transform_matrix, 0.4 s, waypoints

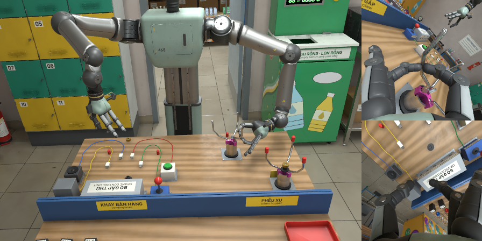R 549 -256 297, -1 0 -100, 45 89 0, 28, tips 0 -24 145, 23 99 132, 0 22 147, -23 98 133. L 378 334 148, 52 -85 -10, -64 -47 61, 1, tips 0 11 129, 23 -84 143, 0 -8 131, -23 -79 145. Base. Camera 1646 246 996, -85 -13 -51, -12 99 -5
right matrix: -0.895 0.446 -0.005 0.549 0.446 0.895 -0.002 -0.256 0.004 -0.004 -1.000 0.297; gripper: 0.028; thumb: 0.000 -0.024 0.145; index: 0.023 0.099 0.132; middle: 0.000 0.022 0.147; ring: -0.023 0.098 0.133
left matrix: 0.568 -0.637 0.522 0.378 0.254 -0.467 -0.847 0.334 0.783 0.613 -0.104 0.148; gripper: 0.001; thumb: 0.000 0.011 0.129; index: 0.023 -0.084 0.143; middle: 0.000 -0.008 0.131; ring: -0.023 -0.079 0.145
base: 0.000 0.000 0.000

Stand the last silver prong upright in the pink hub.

right gripper: 0.029; index: 0.023 0.103 0.128; ring: -0.023 0.103 0.129
left matrix: 0.568 -0.642 0.515 0.379 0.247 -0.464 -0.851 0.333 0.785 0.610 -0.105 0.145; gripper: 0.000; thumb: 0.000 -0.004 0.118; index: 0.023 -0.089 0.140; middle: 0.000 0.015 0.113
